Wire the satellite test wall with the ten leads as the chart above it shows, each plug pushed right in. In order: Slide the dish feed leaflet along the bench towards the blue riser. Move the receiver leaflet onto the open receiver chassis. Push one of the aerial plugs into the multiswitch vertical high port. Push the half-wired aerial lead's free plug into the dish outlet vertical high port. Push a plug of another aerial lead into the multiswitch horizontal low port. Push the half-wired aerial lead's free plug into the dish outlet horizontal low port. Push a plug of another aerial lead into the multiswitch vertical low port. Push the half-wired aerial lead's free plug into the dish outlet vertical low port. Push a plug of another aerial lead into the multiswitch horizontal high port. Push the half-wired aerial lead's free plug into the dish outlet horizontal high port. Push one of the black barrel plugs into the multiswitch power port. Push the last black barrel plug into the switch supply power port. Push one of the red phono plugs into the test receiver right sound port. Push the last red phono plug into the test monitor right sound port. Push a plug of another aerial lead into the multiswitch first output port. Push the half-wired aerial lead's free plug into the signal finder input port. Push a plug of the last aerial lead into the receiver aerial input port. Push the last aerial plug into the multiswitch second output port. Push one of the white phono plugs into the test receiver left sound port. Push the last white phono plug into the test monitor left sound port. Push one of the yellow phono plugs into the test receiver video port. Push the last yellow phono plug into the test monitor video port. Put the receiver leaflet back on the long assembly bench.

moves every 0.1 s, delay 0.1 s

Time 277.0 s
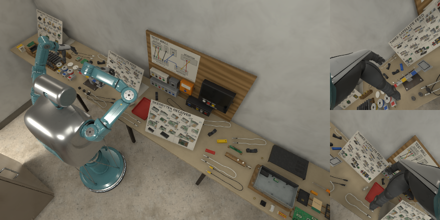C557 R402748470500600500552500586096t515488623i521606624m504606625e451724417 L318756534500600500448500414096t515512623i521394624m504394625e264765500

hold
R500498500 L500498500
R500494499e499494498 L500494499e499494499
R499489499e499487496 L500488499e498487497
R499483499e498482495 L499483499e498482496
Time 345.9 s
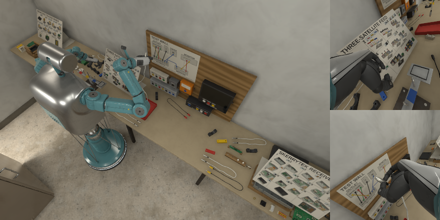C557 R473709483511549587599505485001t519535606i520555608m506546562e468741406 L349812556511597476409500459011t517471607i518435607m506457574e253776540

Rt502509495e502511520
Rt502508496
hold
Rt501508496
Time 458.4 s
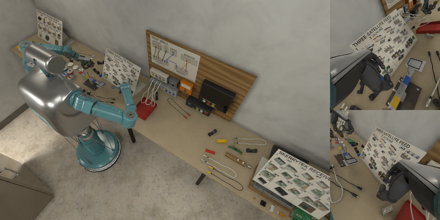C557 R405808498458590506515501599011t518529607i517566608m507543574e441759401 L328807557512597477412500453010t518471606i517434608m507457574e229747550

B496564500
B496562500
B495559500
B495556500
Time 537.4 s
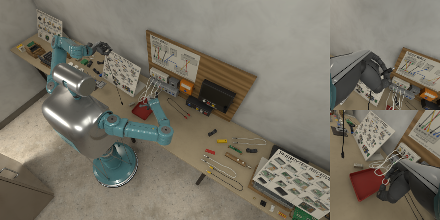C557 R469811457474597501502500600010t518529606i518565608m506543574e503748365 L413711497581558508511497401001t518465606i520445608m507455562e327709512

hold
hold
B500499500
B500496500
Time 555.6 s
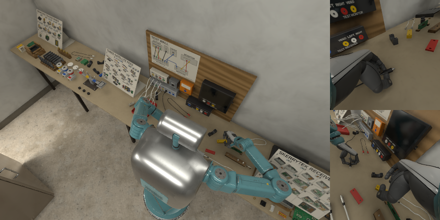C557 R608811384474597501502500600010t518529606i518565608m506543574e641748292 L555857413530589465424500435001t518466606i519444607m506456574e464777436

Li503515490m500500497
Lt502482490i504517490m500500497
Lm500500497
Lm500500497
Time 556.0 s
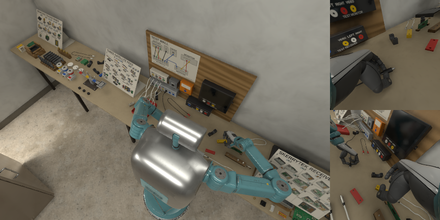C557 R608811384474597501502500600010t518529606i518565608m506543574e641748292 L555857413530589465424500435000t518465605i519444607m506456570e464777436

L499499500
L499496500t502482489m500500497
L499490501500499500500t502483490i504515490m500500497
L497483504500497500500t501487493i502512493m500500497e497488506
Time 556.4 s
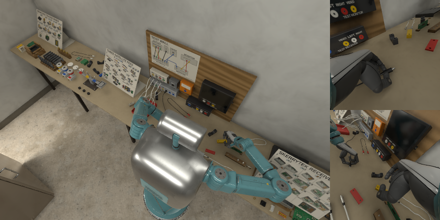C557 R608811384474597501502500600010t518529606i518565608m506543574e641748292 L554857413530589465424500435000t518465606i519444608m506456567e463777437

L491478513500492500500t501492495i502508495m500500497
L483475523500486501500t501492496m500499498
L474474534501478501500i499508495
L468474542501473501500t501491495e467486500
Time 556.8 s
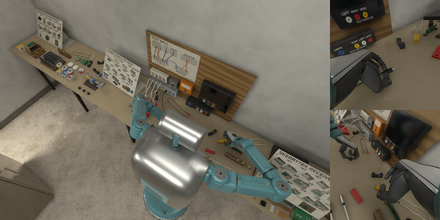C557 R608811384474597501502500600010t518529606i518565608m506543574e641748292 L549846421534589471436500423000t518465606i520444608m506456563e454770439

L465475545501471501500t501489494i501510494e469484499
L465475546501470501500t502487493i503512493e473484498
L465476546500469502500t502485491i503513491e477485498
L465477547500469502500t502483490i503515490e481486498
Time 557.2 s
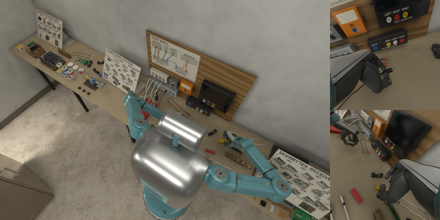C557 R608811384474597501502500600010t518529606i518565608m506543574e641748292 L534835441542590489475500403000t518465606i519444608m506455563e441763438

L465477548500469502500t503482489i504517489e484486498
L464478548500469502500e489486499
L464479547500468502500
L465479548500468502500t502482489
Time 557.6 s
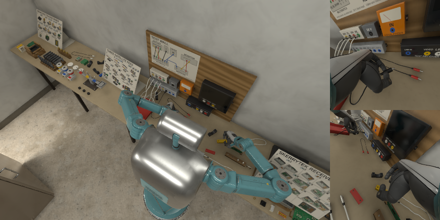C557 R608811384474597501502500600010t518529606i518565608m506543574e641748292 L521827459541591506515499401000t518465606i519445608m506455563e436759437

L468480547500469501500
L473482547500470501500
L485487544500473502500e518495509
L499491541500477501500e530498512
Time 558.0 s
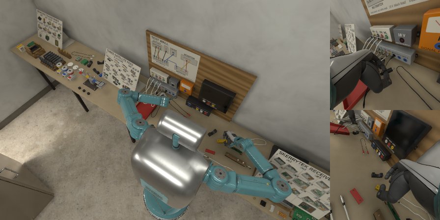C557 R608811384474597501502500600010t518529606i518565608m506543574e641748292 L506818480533592522557499418000t518465606i519445608m506455563e436756438

L511496537500480501500e539503512
L518498532500483501500e542505510
L517499523501488500500e535504507
L511500515501493500500
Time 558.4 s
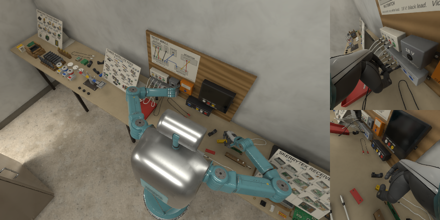C557 R608811385474597501502500600010t518529606i518565608m506543574e641748292 L509816496524592530580499440000t518465606i519445608m506455563e451756443

L505500507
L502499502500499500500t502483490i504515489
Lt501487493i502512492m500499499
Lt501491495i502508495
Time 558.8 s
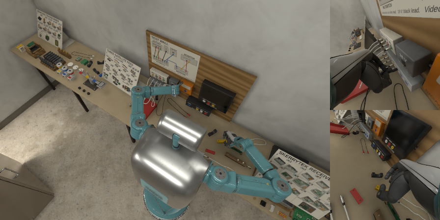C557 R608811384474597501502500600010t518529606i518565608m506543574e641748292 L512816500522592532584500445000t518465606i519445608m506455563e457757444

Lt501492496i501507495
L502501505
L504502509
L506502511501500500500
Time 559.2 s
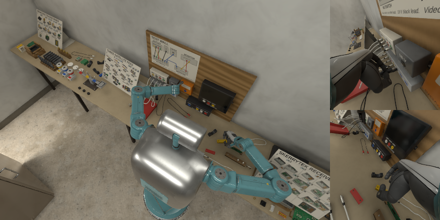C557 R608811384474597501502500600010t518529606i518565608m506543574e641748292 L512816502522592532584500445001t518465606i519444608m506454562e459757444

L505501511
L503500507
hold
hold
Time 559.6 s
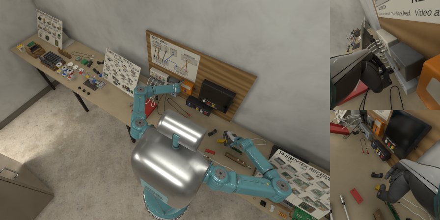C557 R608811384474597501502500600010t518529606i518565608m506543574e641748292 L514816505522592533584500445001t518465606i519444607m506454562e461757444

hold
L501499501
L503499502
L503499503
L503499503
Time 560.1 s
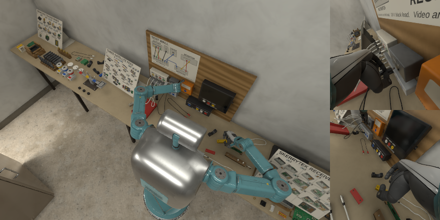C557 R608811384474597501502500600010t518529606i518565608m506543574e641748292 L514816506522592533584500445001t518465606i519444607m506454562e462757444

L503499504
L503500504
L504500504500499500500
L505500504t501491495i502509495m500501501
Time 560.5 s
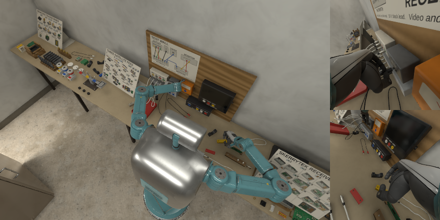C557 R608811384474597501502500600010t518529606i518565608m506543574e641748292 L515816507522592533584500445001t518465606i519444608m506454562e464757444

L504499503500499500500t501489494i502510494
Lt502487494i502512493
Lt503486492i503514491
Lt503484491i503516490
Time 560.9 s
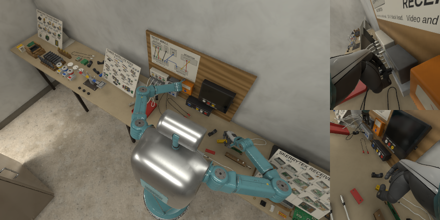C557 R608811384474597501502500600010t518529606i518565608m506543574e641748292 L516816508521592533585500447000t517464605i519444608m506455563e465757444

Lt503483490i502518487
hold
hold
L503500502500498500500
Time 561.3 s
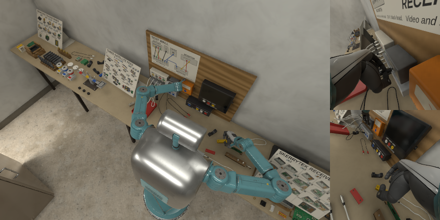C557 R608811384474597501502500600010t518529606i518565608m506543574e641748292 L516816508521592533585500447000t517464605i519444608m506455563e465757444

L505501502500496500500
L506500503500496500500
L506499505
L506499506
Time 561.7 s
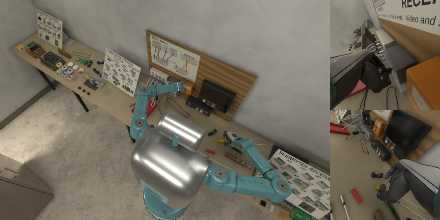C557 R608811384474597501502500600010t518529606i518565608m506543574e641748292 L517816508519592534587500450000t516464605i518444608m506455563e468758444

L507498506
L507498506
L506498504
hold
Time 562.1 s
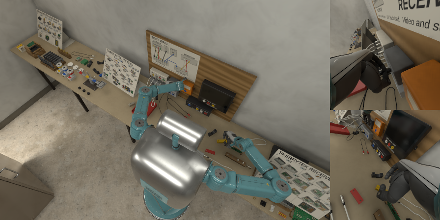C557 R608811384474597501502500600010t518529606i518565608m506543574e641748292 L517816509519592534587501451000t516464605i518443608m506455563e470758444

L505499503
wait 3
L506499504
hold
L506499505
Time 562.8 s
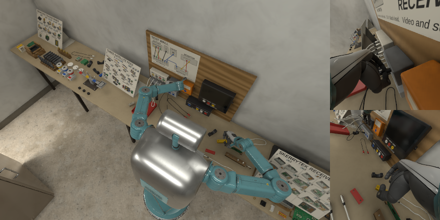C557 R608811384474597501502500600010t518529606i518565608m506543574e641748292 L517816509519592534587501451000t516464605i518443608m506455563e470758444

Lt506483490
L505499503
L503499502t505483490
L501499500t503487493i503514491
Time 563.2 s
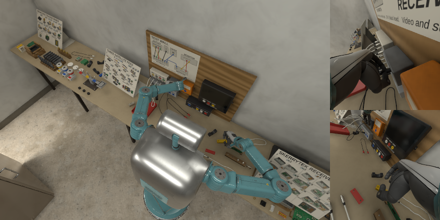C557 R608811384474597501502500600010t518529606i518565608m506543574e641748292 L517816509519592534587500451000t515463605i518443608m506455563e469758444

L500499498t501495498i501505498
L499499497t500501500i500499500
Lt500501500
L499499497t500502500i500498500
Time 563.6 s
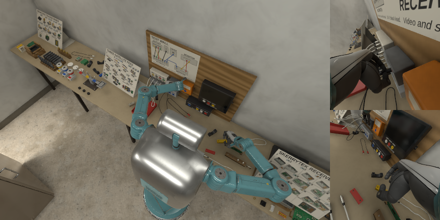C557 R608811385474597501502500600010t518529606i518565608m506543574e641748292 L517815509519592534587500451000t516464606i519443608m506455563e468758444

L497495495t500503500i500498499
L494490491500501500500t500506500i499494499m500500502e488492502
L489487483500503500500t501505500i499493499m500501506
L483486475500505500500t501503501i499495500
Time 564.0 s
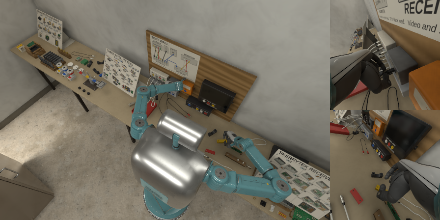C557 R608811384474597501502500600010t518529606i518565608m506543574e641748292 L516813507519592534587500450005t515468605i518439608m506455563e465756444

L477487466500508500500m500500506
L475490460499511500500t501501501m500500506
L480497459499517500500
L489504460500522500500i500501500m500500503e460493488
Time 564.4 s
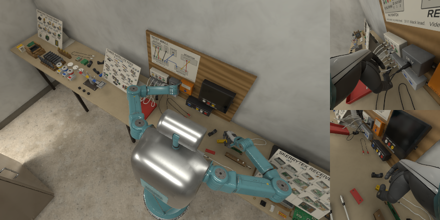C557 R608811384474597501502500600010t518529606i518565608m506543574e641748292 L507808493523592532580500440010t517471606i517434608m506456571e448754443

L501514464500528499500
L512521469500533499500m500500501
L519525473500536499500
L523525477500537498500
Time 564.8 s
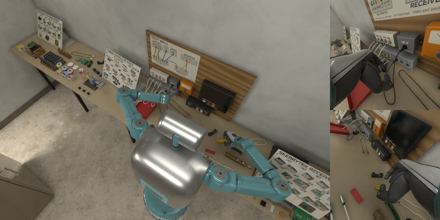C557 R608811384474597501502500600010t518529606i518565608m506543574e641748292 L509814475536591518544501410011t517471607i517435608m506456574e431753436

L526526481500537498500
L529526486500537498500e500504499
L532526490499537498500e508503504
L535526494499537498500e518503509
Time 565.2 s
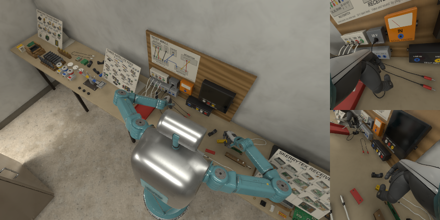C557 R608811384474597501502500600010t518529606i518565608m506543574e641748292 L519824467542591499498500400011t517471607i517435608m506456574e430755435

L537527498499537498500e531501514
L539526501499536498500e547493520
L537526503499531498500
L531524506500524498500
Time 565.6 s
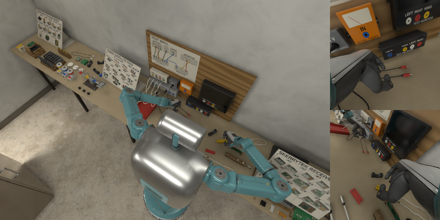C557 R608811384474597501502500600010t518529606i518565608m506543574e641748292 L534836464537590475446498416011t517471607i517435608m506456574e443755441

L519518507501515499500
L508513505501507500500
L502508501500503500500
L500503500
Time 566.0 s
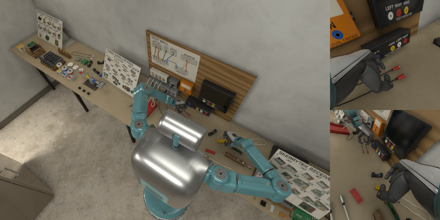C557 R608811384474597501502500600010t518529606i518565608m506543574e641748292 L543845466531589466427500432011t517471607i517435608m506456574e466750446

hold
hold
L502505495
L505510490
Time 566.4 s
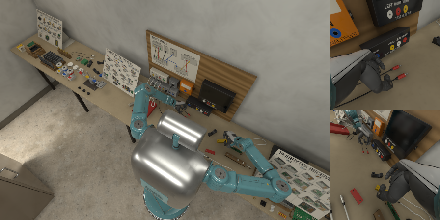C557 R608811384474597501502500600010t518529606i518565608m506543574e641748292 L543845466531589466426500432011t517471607i517435608m506456574e466751446

L509515484
L511518480
L508518484501499500500
L504516490
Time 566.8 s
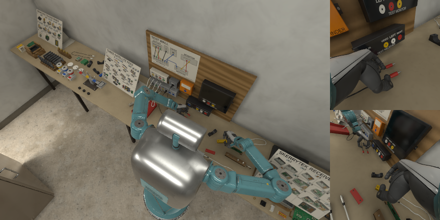C557 R608811384474597501502500600010t518529606i518565608m506543574e641748292 L547852459530589466426499433011t517471607i517435608m506456574e464762443

L500513494
L497509495t500497500i500503500
L495506496t501495500i501505500
L495504496
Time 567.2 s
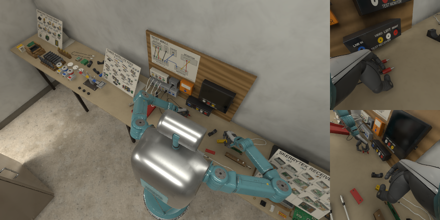C557 R608811384474597501502500600010t518529606i518565608m506543574e641748292 L546857456531589467427500432009t517470607i518436608m506456574e461767441

L497503497t500497500i500505500
Li500505500
Lt500499500
Lt500502500i500501500
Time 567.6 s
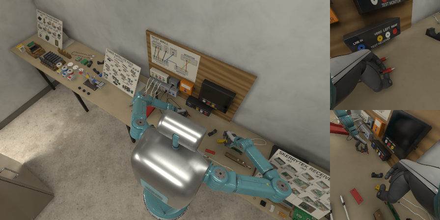C557 R608811384474597501502500600010t518529606i518565608m506543574e641748292 L545857455531589467427500432002t518466606i518441608m506456574e460768441

Lt500495497i501506496m500500499
Lt501488493i502512492m500500497
Lt502483490i504516489
Li503515491m500500497
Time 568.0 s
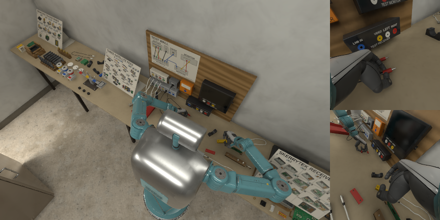C557 R608811384474597501502500600010t518529606i518565608m506543574e641748292 L545857455531589467427500432000t518465605i519444606m506456573e460768441

Lt502483490i504517490m500500497
Lm500500497
R499500500 Lm500500497
R493498502499502499500 L500500500m500500497
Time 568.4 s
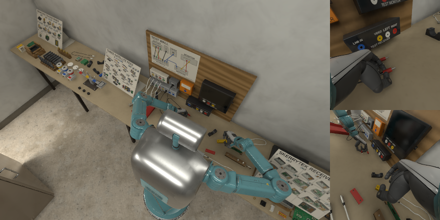C557 R608811384474597501502500600010t518529606i518565608m506543574e641748292 L545857455531589467427500432000t518464605i519444607m507456569e460768441

R485496504498504498500 L500496500499500500500
R480494505498505497500 L500489500t501484491i503516490m500500497
R480494505498505497500 L499479500499499499500t501488493i503512493m500500497
R487496503 L496467498497498497500t500492496i501508496
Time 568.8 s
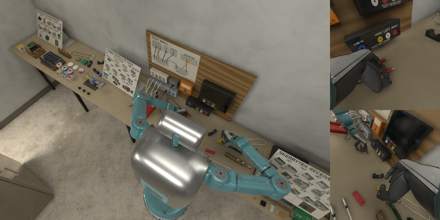C557 R601809386477597500508502600010t518529606i518565608m506543574e642749298 L545854455531589467427500432000t518464606i519444608m507456565e458765442

R494498501499502499500 L493455498495497496500t500493496m500499498
L488447496494495495500t501492495i502509495e472464503
R500500500 L486441493493494493500t501490494i502510494m500499499e467463499
L483439490492493493500t501488493i502512492e463465494
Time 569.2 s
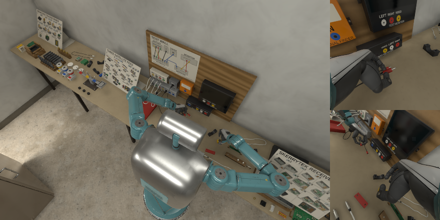C557 R599808387479598499511503599010t518529606i518565608m506543574e642749299 L542834454539584463431500427000t518465606i519444608m507455563e446751443

L482439488492493495500t501486492i503513491e461469489
L483439487493495496500t502484491i503515490
L484441487493497497500t502482489i501517488e467474484
L487450490493501499500e473484485
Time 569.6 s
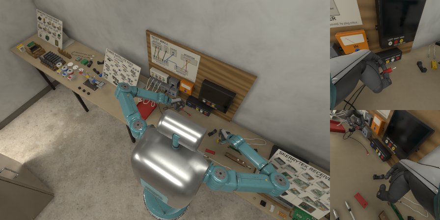C557 R599808387479598499511503599010t518529606i518565608m506543574e642749299 L535810450548578460438498422000t518464606i519444607m507455562e433741438

L490460491494506502500t503481489i504518489e482491489
L492464492494509503500
L491459492494512504500
L489449490492518507500
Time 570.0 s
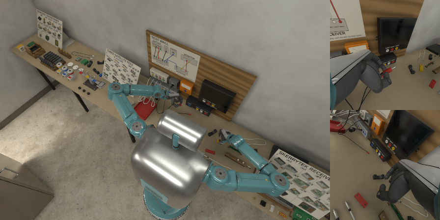C557 R599808387479598499511503599010t518529606i518565608m506543574e642749299 L530791445545574451434490425000t518464606i519445608m507455562e424736433

L486440488493518510500
L483437488495512510500
L479438489498501510500
L475439491501491510500e489480488
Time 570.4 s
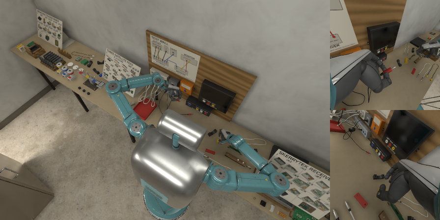C557 R599808387479598499511503599010t518529606i518565608m506543574e642749299 L523767440524573436422476442000t518464606i519445608m507455562e424730432

L472443493502484509500
L471447495502480508500
L471456499501478504500
L470467504500476499500
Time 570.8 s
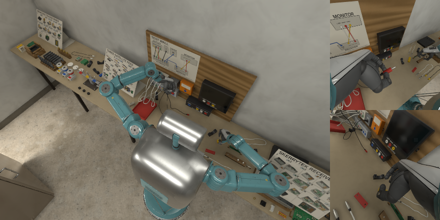C557 R599808386479598499511503599010t518529606i518565608m506543574e642749299 L512743437527578443438468428000t518464606i519445608m507455562e418724427

L468478509501474494500
L468485512502473491500
L468488513502473489500t502483489i504516488
L469489513503474489500t502486492i503513491
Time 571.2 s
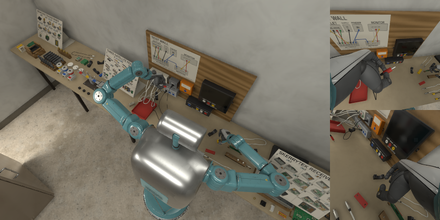C557 R599808386479598499511503599010t518529606i518565608m506543574e642749299 L498731441555574462471474408000t518464606i519445608m507455562e407734417

L469490513505474490500t501491495i502509494m500499499
L469490513506474490500t501490495
L469489512506475491500
L469489512507475491500t501491495i502509495m500501501
